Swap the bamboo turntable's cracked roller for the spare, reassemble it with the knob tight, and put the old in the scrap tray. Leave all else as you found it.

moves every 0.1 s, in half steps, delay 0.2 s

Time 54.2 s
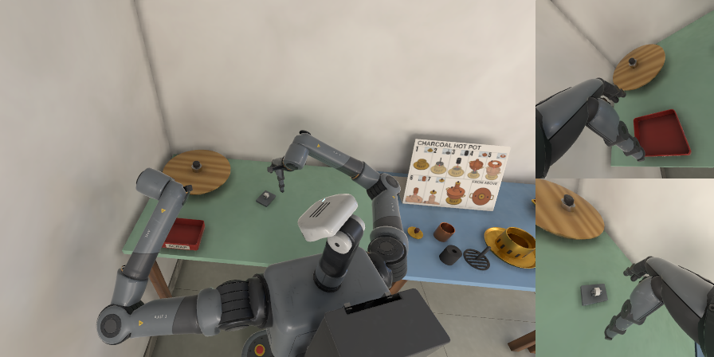C543 R519689450500600500474500597096t517487622i529606624m506607625r482607621e611666417 L426678404500600499525499403096t517513622i529394623m506393625r482393621e415685311

hold
R500498500 L500496500
R500490500e500490500 L500490500e500490500
R500480500e500480500 L500480500e500480500
R501470498e500470500 L501470498e501470498
R501462498e500462500 L501462498e500462500
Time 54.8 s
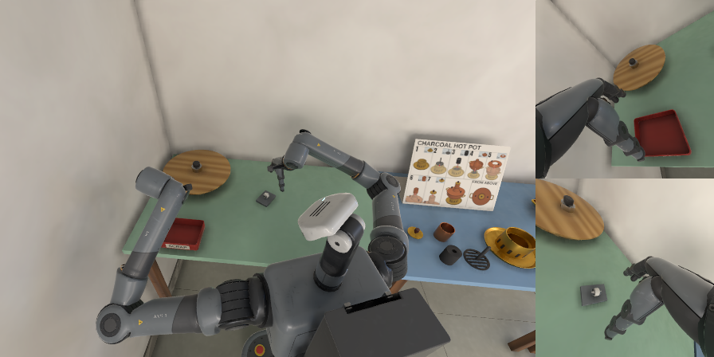C543 R519687450500600500474500597096t517487622i529606624m506607625r482607621e611665417 L425677404500600499525499403096t517513622i529394623m506393625r482393621e415684311

R500454500e500458500 L500454500e499458502
R500448500e497454501 L500448500e498452506
R500454500e498458499 L500456500e499458502
R500462500e500462500 L500462500e500462500
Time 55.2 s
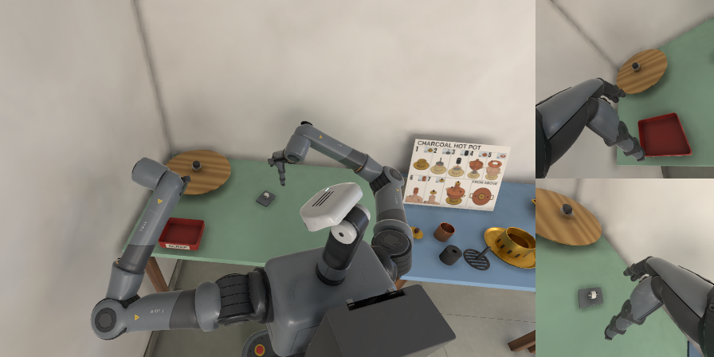C543 R519678450500600500474500597096t517487622i529606624m506607625r482607621e611657417 L425667404500600499525499403096t517513622i529394623m506393625r482393621e415677312

R500466500e500464500 L500464500e501464498
R500460500e500460500 L502458501e500458500
R500456500e500456500 L502456501e500456500
R500454500e500454500 L500456500e500456500
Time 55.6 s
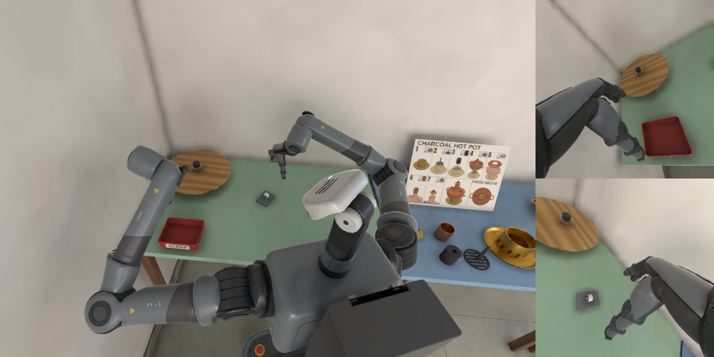C543 R519670450500600500474500597096t517487622i529606624m506607625r482607621e611648417 L425659404500600499525499403096t517513622i529394623m506393625r482393621e415668312

R500458500e500458500 L501460498e501460498
R500458500e500458500 L500458500e500460500
R500460500e500460500 L500458500e500460500
R500458500e500458500 L500458500e500458500
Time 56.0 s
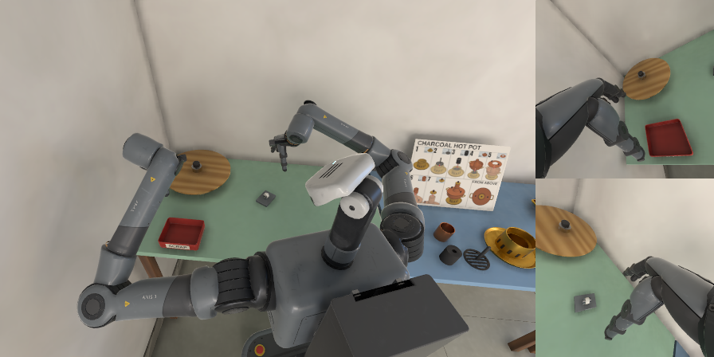C543 R519660450500600500474500597096t517487622i529606624m506607625r482607621e611639417 L426649404500600499525499403096t517513622i529394623m506393625r482393621e415658312

R501458498e500458500 L500458500e500458500
R501460498e500458500 L500460500e501458498
R500456500e500456500 L501456498e500456500
R500456500e500456500 L501456498e500458500
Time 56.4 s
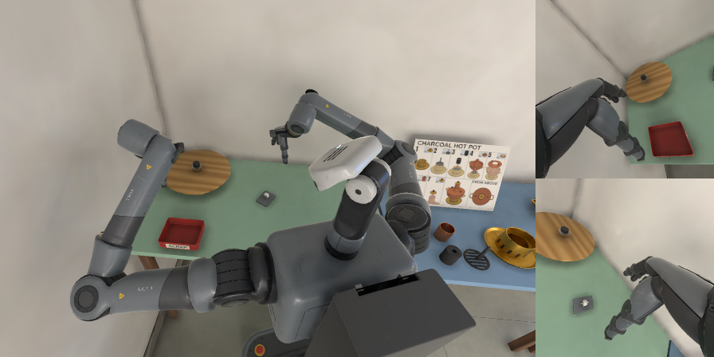C543 R519651450500600500474500597096t517487622i529606624m506607625r482607621e611630417 L425640404500600499525499403096t517513622i529394623m506393625r482393621e415649312

R502458501e500460500 L500458500e500458500
R502460501e500460500 L500460500e500458500
R500460500e500460500 L500460500e500460500
R500462500e500462500 L500462500e500462500
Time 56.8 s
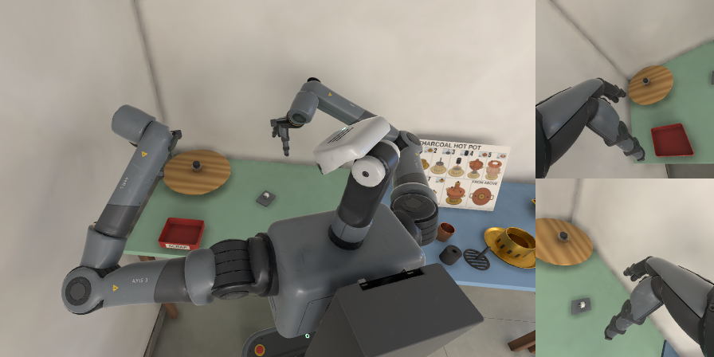C543 R519642450500600500474500597096t517487622i529606624m506607625r482607621e611621417 L425631404500600499525499403096t517513622i529394623m506393625r482393621e415640312

R500462500e500462500 L500462500e500464500
R500462500e500462500 L500462500e500462500
R500464500e500464500 L500464500e501464498
R501472498e503466499 L500472500e501468496
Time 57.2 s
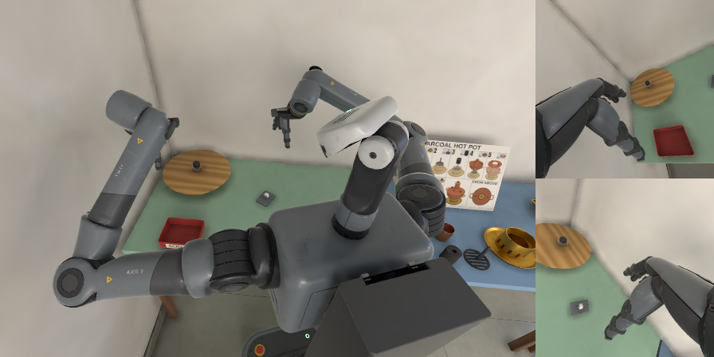C543 R519633450500600500474500597096t517487622i529606624m506607625r482607621e611612417 L425622404500600499525499403096t517513622i529394623m506393625r482393621e415631312

R501480498e503474499 L500480500e501478496
Le501490498
hold
hold
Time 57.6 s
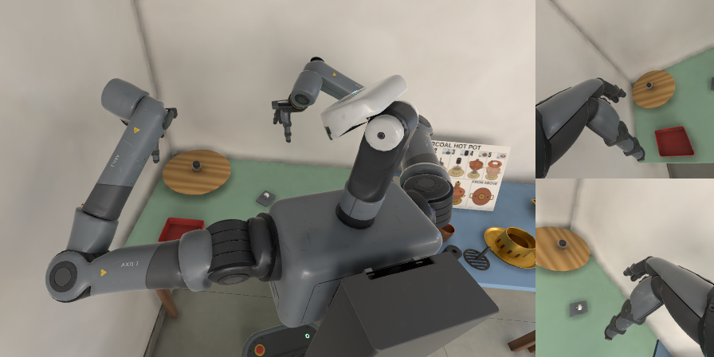C543 R519628450500600500474500597096t517487622i529606624m506607625r482607621e612605417 L425617404500600499525499403096t517513622i529394623m506393625r482393621e415625311

hold
hold
L503498499
R500498500 L506494500500502500500
L518482503503508497500e499488504
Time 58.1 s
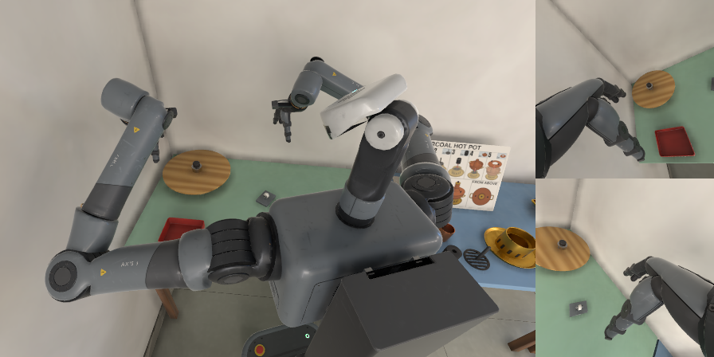C543 R519628450500600500474500597096t517487622i529606624m506607625r482607621e612605417 L425617404500600499525499403096t517513622i529394623m506393625r482393621e415624311

L540462508507516494500e495476507
L565442509510526491500e493460508
L590424506513534488500e492450510
L610410495515540484500e494436509
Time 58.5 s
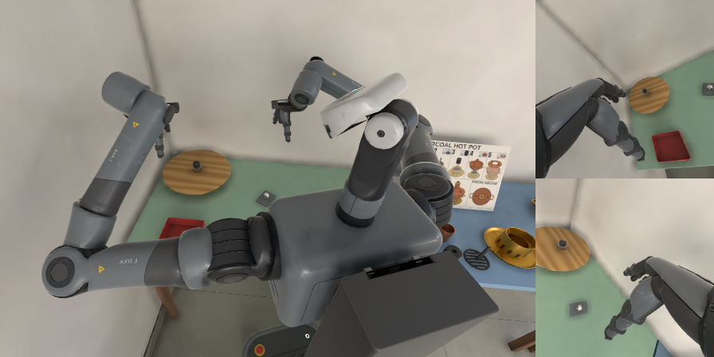C543 R519628450500600500474500597096t517487622i529606624m506607625r482607621e612605417 L432612405503600502517501401096t517513622i529394623m506393625r482393621e415622312

Re499500502 L624404481513542484500e497432507
L631402464511544483500e500428504
L630410451511542483500e504432495
L619422445509538482500e506442490
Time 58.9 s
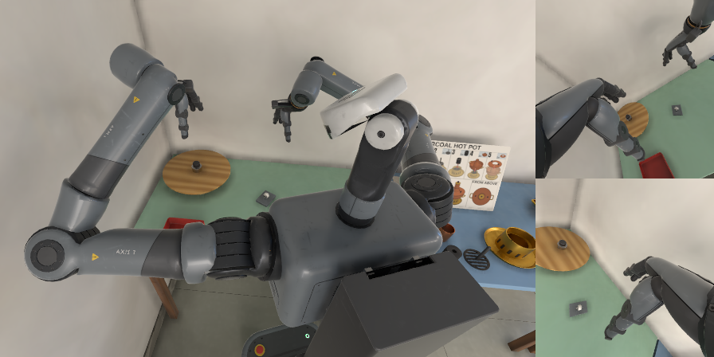C543 R519628450500600500474500597096t517487622i529606624m506607625r482607621e611605417 L456593404515598509488511401096t517513622i529394623m506393625r482393621e413608314

L602434444507532483500e507452488
L580450451503526486500e506464490
L554468463500518489500e505476493
L528484479
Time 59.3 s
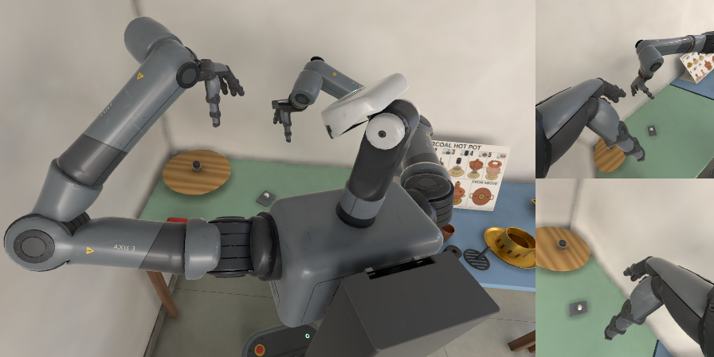C543 R519628450500600500474500597096t517487622i529606624m506607625r482607621e611605417 L480577393528596509465519408096t517513622i529394623m506393625r482393621e415595312

L509494493
hold
hold
hold
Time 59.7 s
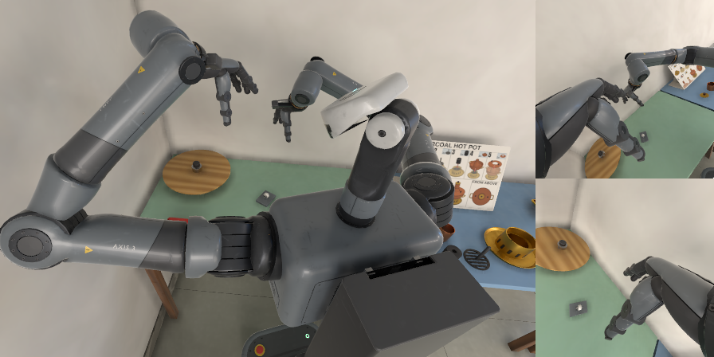C543 R519628450500600500474500597096t517487622i529606624m506607625r482607621e611605417 L486574389532595507460520410096t517513622i529394623m506393625r482393621e415591311

hold
Rr500495501
Rr502473499
Rr505441478
Rr504441453
Rr502464448
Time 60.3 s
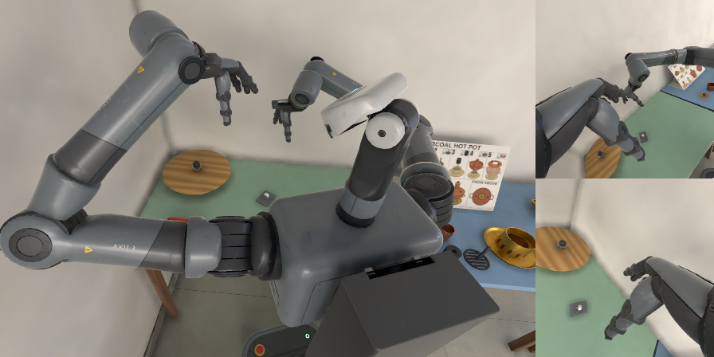C543 R519628450500600500474500597096t517487622i529606624m506607625r483598622e612605417 L486574389532595507461520410096t517513622i529394623m506393625r482393621e415591311

hold
hold
hold
hold
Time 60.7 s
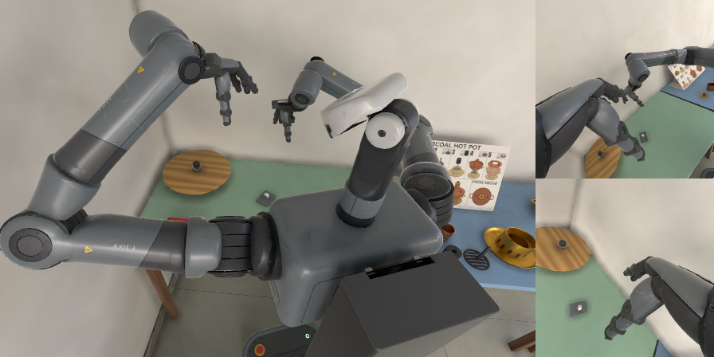C543 R519628450500600500474500597096t517487622i529606624m506607625r487540570e612605417 L486574389532595507461520410096t517513622i529394623m506393625r482393621e415591311

R496502499499500504500
R488504493496500509500
R479506487493502519500
R470506484488502525500e507516499
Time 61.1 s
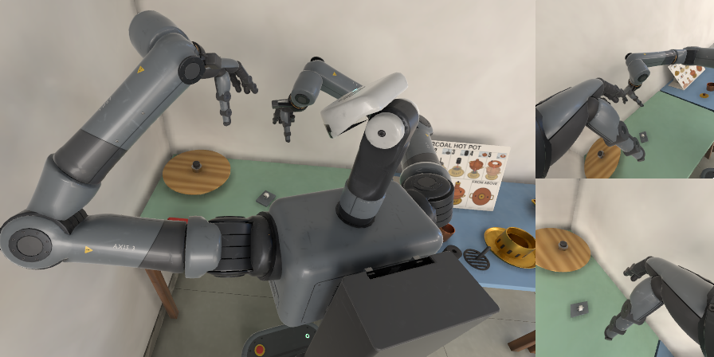C543 R518628450498600499474500597096t517487622i529606624m506607625r487540567e612605417 L486574389532595507461520410096t517513622i529394623m506393625r482393621e415591311

R463504479482504534500e508518497
R457502472476506542500e513524494
R451496467471508551500e511530494
R446490463466512557500e516538492
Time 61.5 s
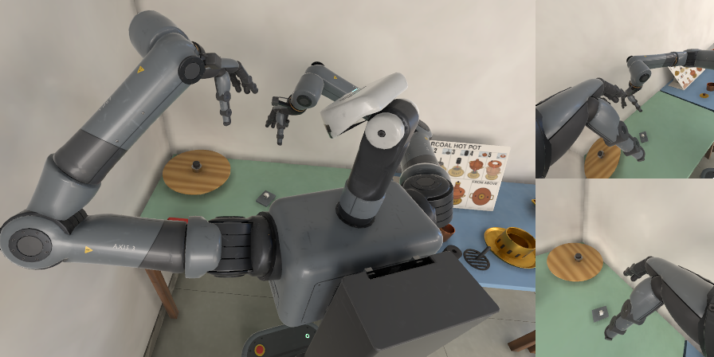C543 R510629445477597488476506597096t517487622i529606623m506607625r487540567e612608416 L486574389532594507461520410096t517513622i529394623m506393625r482393621e415591311

R447476461457516563500e517542490
R450462463448518570500e519546486
R457448468440520575500e520550482
R470432477430524577500e519552480
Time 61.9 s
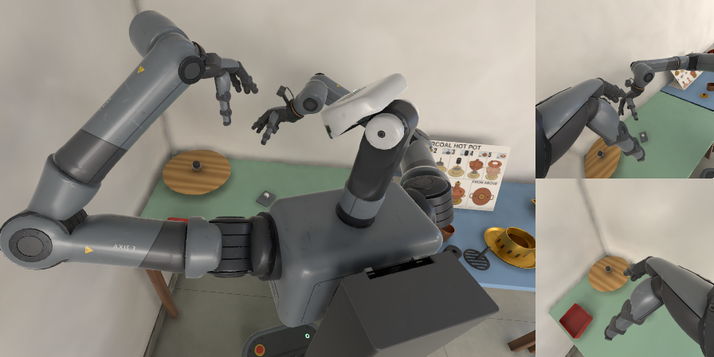C543 R498625436437571468479524595096t517487622i529606623m506607625r487540567e615616415 L486574389532595507461520410096t517513622i529394623m506393625r482393621e415591311

R486416492420526580500e525554476
R504408510412528583500e526554472
R527404530404528588500e524556467
R548406547394526591500e521560463
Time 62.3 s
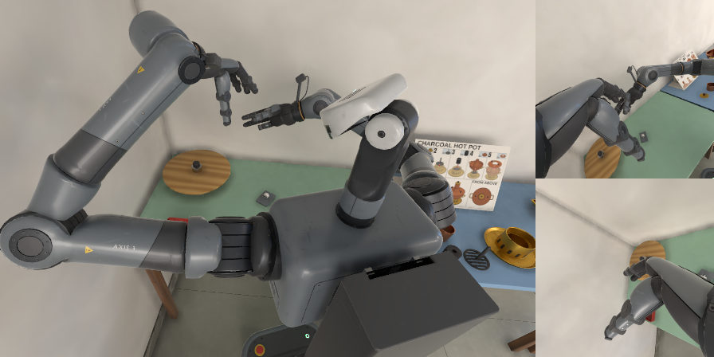C543 R491606432408504462471559575096t517487622i529606623m506607625r487540567e620626411 L486574389532594507461520410096t517513622i529394623m506393625r482393621e415591311

R561416562384520595500e510560465
R564432571371510599500e498562469
R560458576364498600500
R550490579359490603500
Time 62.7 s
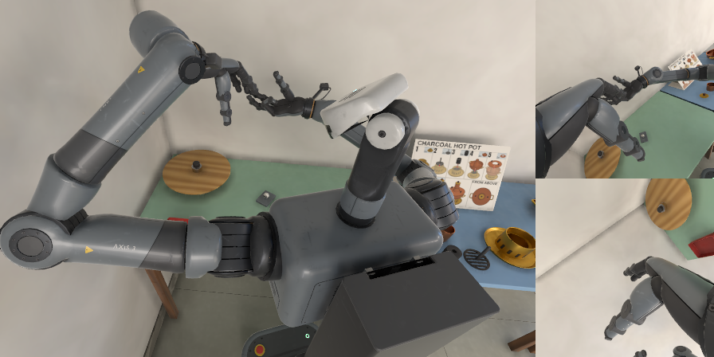C543 R502584445429430509433570524096t517487622i529606623m506607625r487540567e624638404 L486574389532595507460520410096t517513622i529394623m506393625r482393621e415591311

R538524578357486602500
R528556576358484600500e456550480
R519584570361486599500e454546479
R512608561365492594500e453544477
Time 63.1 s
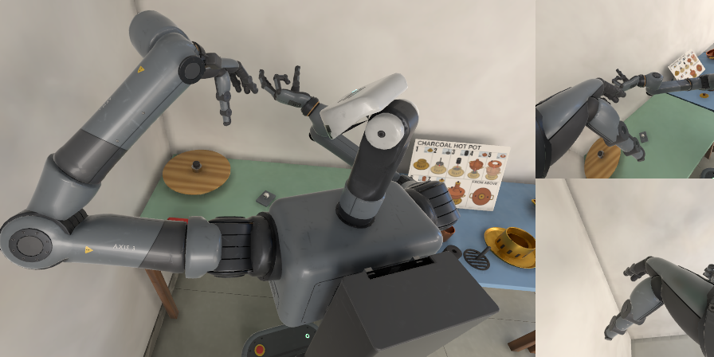C543 R514585465478446581404500473096t517487622i529606623m506607625r487540567e618650399 L486574389532595507460520410096t517513622i529394623m506393625r482393621e415591311

R508630549369502589500e459542475
R518646535376514583500e464538471
R548656530386528575500e479540461
R601662528400544561500e498542447
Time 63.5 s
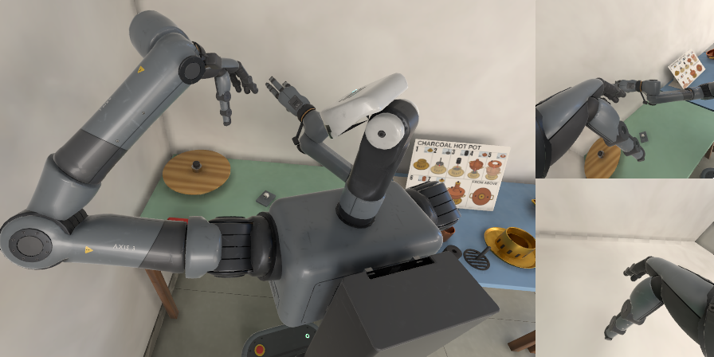C543 R518613478484531594433427513096t517487622i529606623m506607625r487540567e609660394 L486574389532595507461520410096t517513622i529394623m506393625r482393621e415591311

R659666523414560541500e515542435
R693660507427566525500e525538428
R700646486440564515500e529532428
R687628465447560509500e528524431
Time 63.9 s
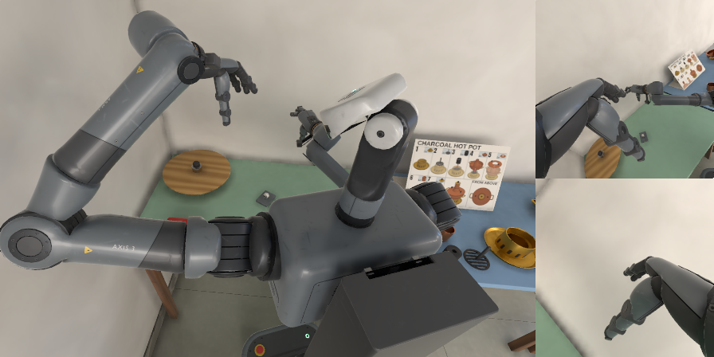C543 R543650483488581557481442579096t517487622i529606623m506607625r487540567e609668383 L486574389532594507461520410096t517513622i529394623m506393625r482393621e415591311

R669614450452554507500e525518437
R647596441460548503500e521514442
R627580437465544501500e518510449
R606562440470538501500e515506458
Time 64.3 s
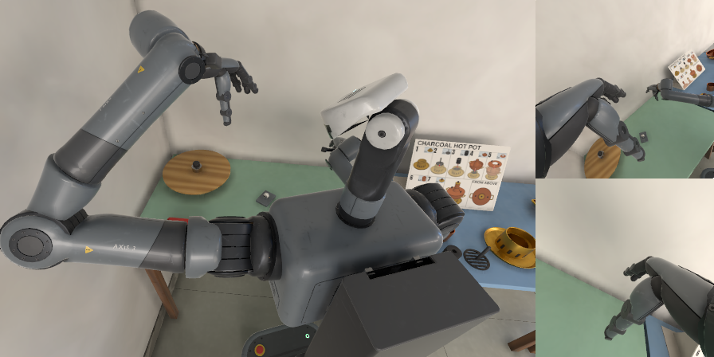C543 R582678474497597525522476595096t517487622i529606623m506607625r487540567e615674367 L486574389532594507460520410096t517513622i529394623m506393625r482393621e415591311

R585548446476530501500e513504467
R563534456481522499500
R542520472488514497500
R521510485494508500500
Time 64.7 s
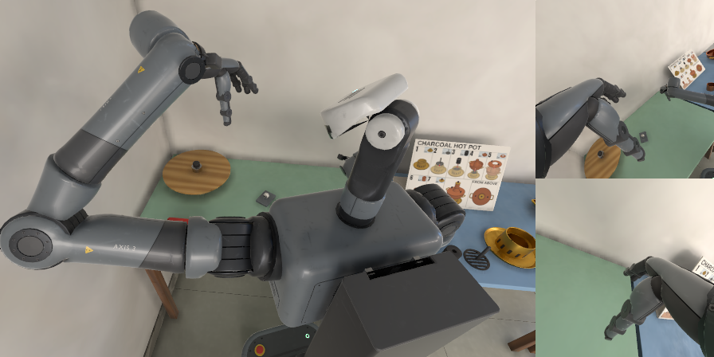C543 R604691461499600504546496589096t517487622i529606623m506607625r487540567e619676357 L486574389532595507460520410096t517513622i529394623m506393625r482393621e415591311

R509502495
hold
R500500500
hold
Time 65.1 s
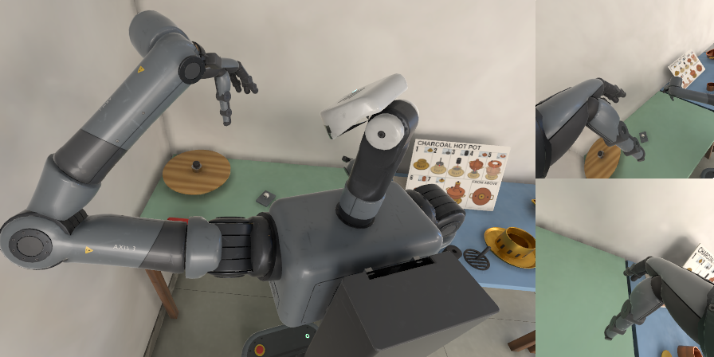C543 R608693457499600500551500586096t517487622i529606623m506607625r487540567e619676354 L486574389532595507461520410096t517513622i529394623m506393625r482393621e415591311

B500500501
B503500506
B507500515
B511500527
R497500503 B515501537
R495500502 L496500500 B519501546
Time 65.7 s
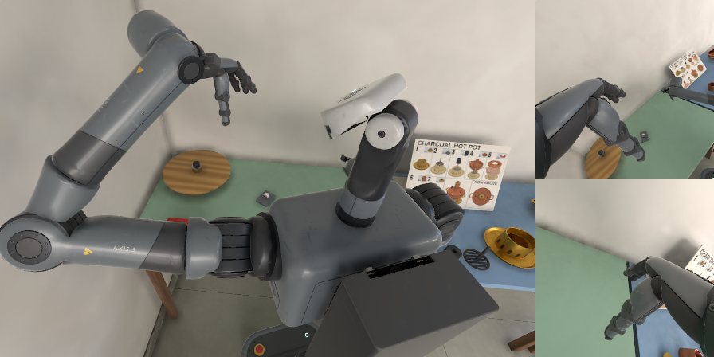C543 R605693459499600500549500587096t517487622i529606623m506607625r487540567e618676357 L485574389532595508462520410096t517513622i529394623m506393625r482393621e415591310

B523501554
R497500501 B526501560
B529502567
L497502501 B531502573
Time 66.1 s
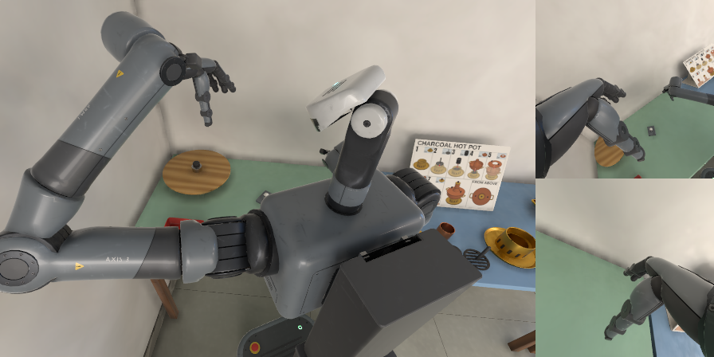C543 R583693474499600500538500593096t517487622i529606623m506607625r487540567e609676374 L472574388530595512474520406096t517513622i529394623m506393625r482393621e414592301

B533502577
B534503579
R498500499 B534503581
B534503580
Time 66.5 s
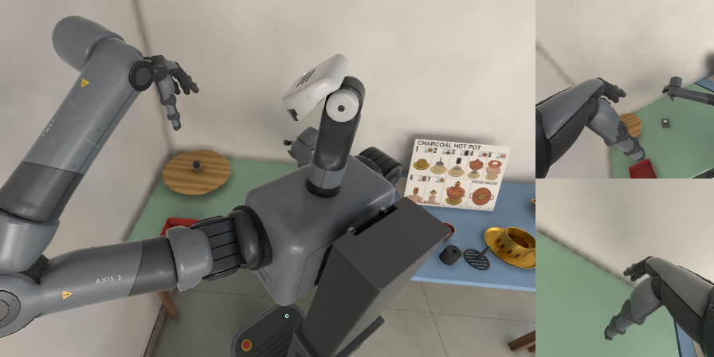C543 R542693491499600500517500599096t517487622i529606623m506607625r487540567e589676399 L453574383527595518495520402096t517513622i529394623m506393625r482393621e414592285

B534503578
B533503576
B531503572
B529502566
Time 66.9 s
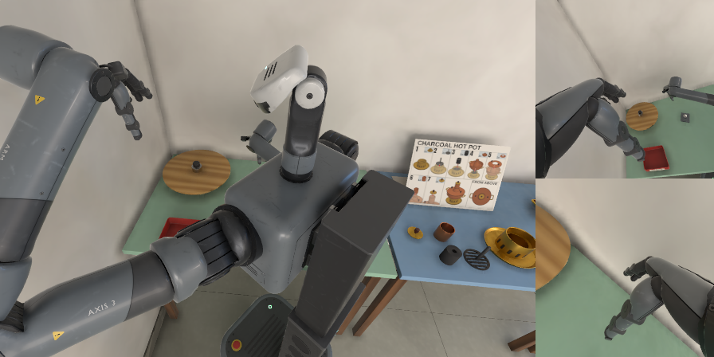C543 R493693499500600500492500600096t517487622i529606623m506607625r487540567e561676421 L433574372522595524519520404096t517513622i529394623m506393625r482393621e419592268

B527502559
B524502553
R502498501 B520501546
R504498501 B515501536
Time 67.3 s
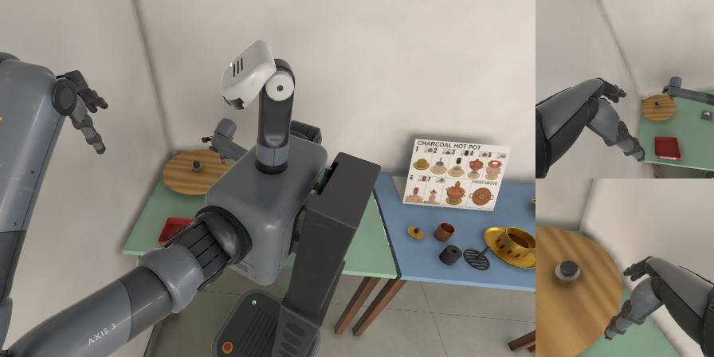C543 R451693496500600500472500596096t517487622i529606623m506607625r487540567e534676434 L417574360517594528538520410096t517513622i529394623m506393625r482393621e426592255

L504498500 B511501526
R504498500500500500500 B508501518
L504498501 B504501509
R504500501
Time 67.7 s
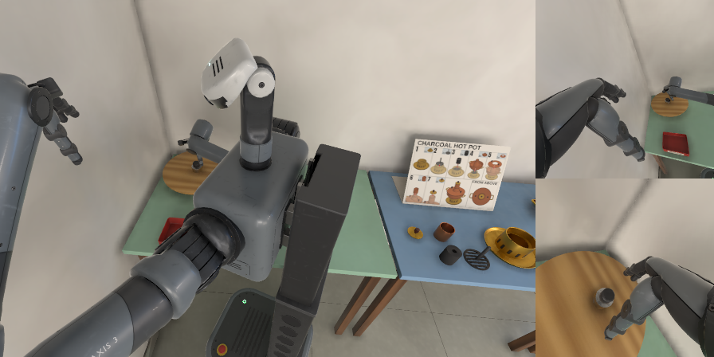C543 R428693491500600500461500592096t517487622i529606623m506607625r487540567e518676439 L410574352513594530548520415096t517513622i529394623m506393625r482393621e431592249

hold
R502500501
hold
hold
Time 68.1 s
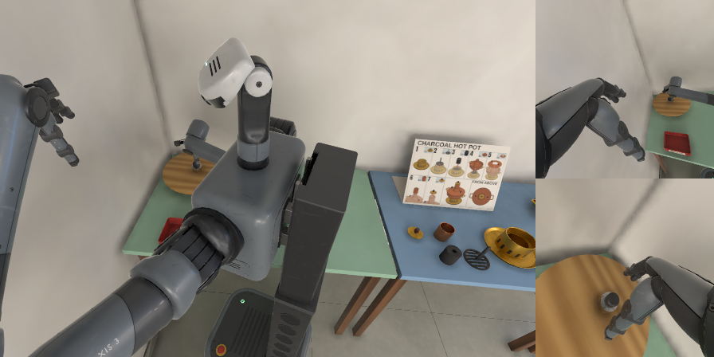C543 R426693490500600500460500592096t517487622i529606623m506607625r487540567e516676439 L410574351513595530550520415096t517513622i529394623m506393625r482393621e432592248

hold
hold
L502500501
hold
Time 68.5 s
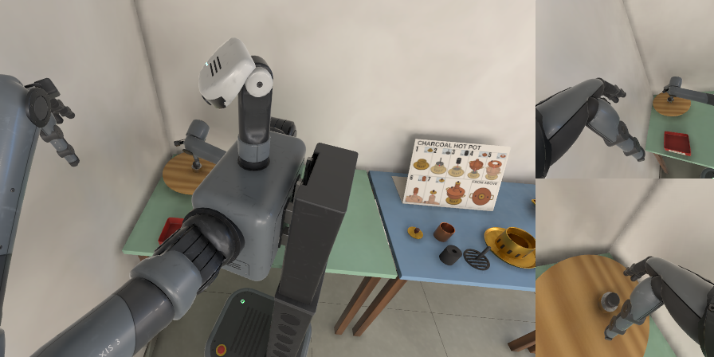C543 R425693490500600500460500592096t517487622i529606623m506607625r487540567e515676439 L410574351513595530550520416096t517513622i529394623m506393625r482393621e432591248

R500502500t500502501i500498501m500498500 B500500500
R499514504t500507502i499493501m500492500
R498530510t500511502i499489501m500488500
R498542510t500510501i499488500m500488500
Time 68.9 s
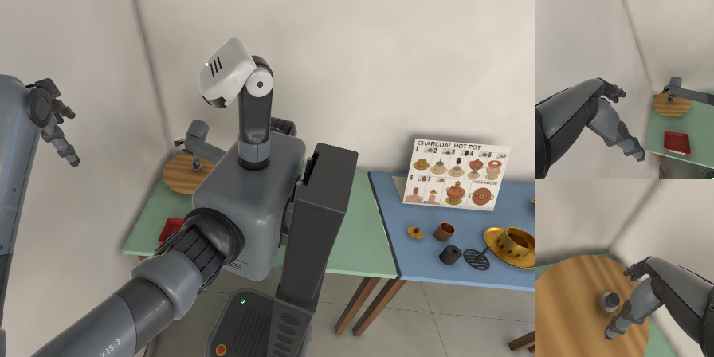C543 R425693490500600500460500592096t517487622i529606624m506607625r487540567e515676439 L410574351513595530550520416096t517513622i529394623m506393625r482393621e432591248

R499546508t500512500i499489500m500488500
R500540504t500510500i499488500m500488500
R502532501t500510500i499488500m500488500
R501518498t500512500i499489500m500488500
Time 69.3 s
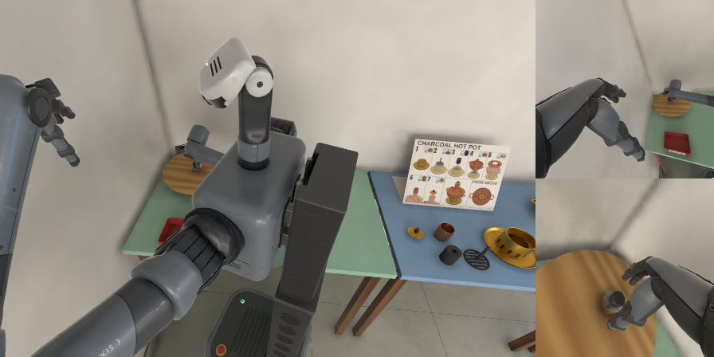C543 R425701492500600500460500592075t517500624i528591625m506593625r487540567e516677438 L410574351513595530550520416096t517513622i529394623m506393625r482393621e432591248

Rt500511500i500495500m500495500
R500500500t500503500i500496500m500495500
Rt500507499i500494499m500495499r500500499
Rt499500500i500498500m500498500
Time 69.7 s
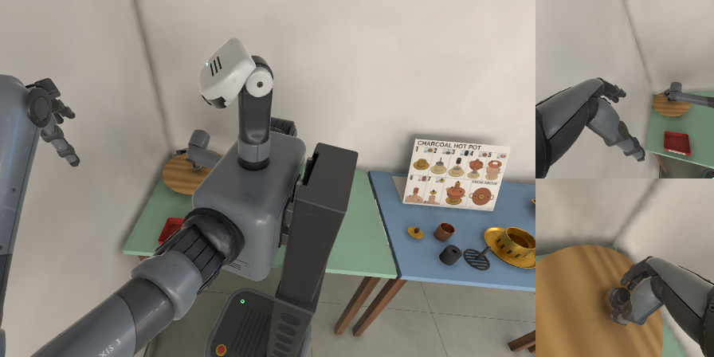C543 R425706492500600500460500592048t517514624i526578625m506579625r487540567e517677437 L410574351513595530550520416096t517513622i529394623m506393625r482393621e432591248

Rt500505500i499495500m500494500
Rt500509500i499491500m500490500
Rt500512500i499488500m500488500r500500501
Rt500511500i500495500m500495500
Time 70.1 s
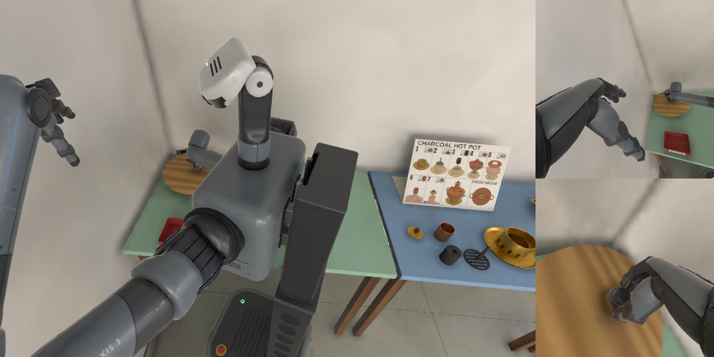C543 R425706492500600500460500592041t517517624i526575625m506575624r487540566e517677437 L410574351513595530550520416096t517513622i529394623m506393625r482393621e432591248

Rt501508498i500496499m500496498r500500499
Rt503524492i499488496m500489495r500500497
Rt505538483i498480493m500481491
Rt505540481i498478492m500480491r500500497
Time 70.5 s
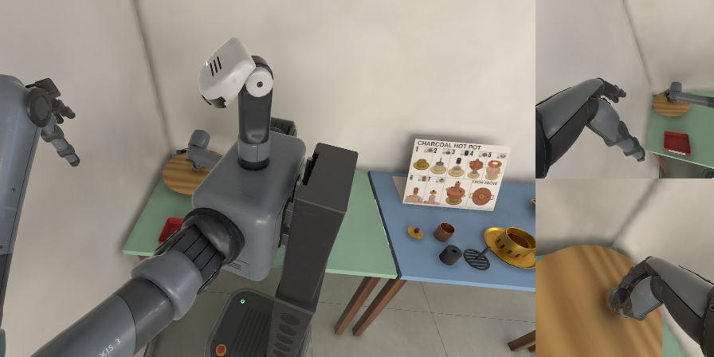C543 R425706492500600500460500592027t517525624i525569625m506568625r487540566e517677437 L410574351513595530550520416096t517513622i529394623m506393625r482393621e432591248

R500498500500476500500t505541481i498476492m500478491r500500497
R497500501500432500500i498476491r500500497
R498500499500398500500i498475491r500500497e571456565
R497500497498388499500i498476491m500482491r500500497
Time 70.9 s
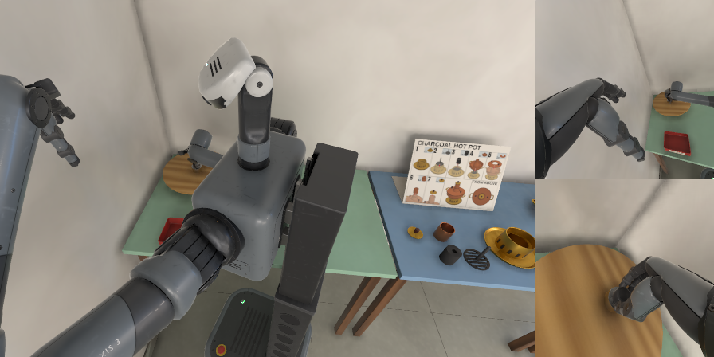C543 R425706492500600500448500586024t517527623i525568625m506566624r487540562e519676438 L410574351513594530550520416096t517513622i529394623m506393625r482393621e432591248

R500500496498386499500t502538483i498476492m500483492
R499500493498386499500t502537484i498477492r500501497 L497500497
R500500496497412501500t504535485i498478493m500483492
R501498496497458501500t506534486i498480493m500483493 L499500497
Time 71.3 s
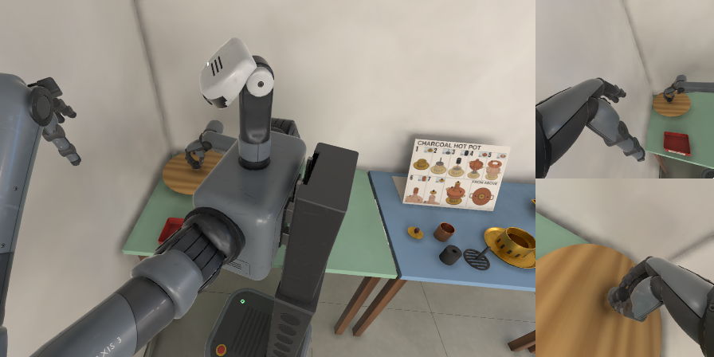C543 R425706493500600501402500520024t516527623i525568625m506566624r487540559e531665454 L410574351513595530550520416096t517513622i529394623m506393625r482393621e432592248

Rt506534487i498481494m500484493r500501499
Rt506533487m500485493r500502499
Rt506532488
R500500496498486499500t503517496i499490498m500492497r500501500
R500498496498458499500t500501500i500499500m500499500r500499501
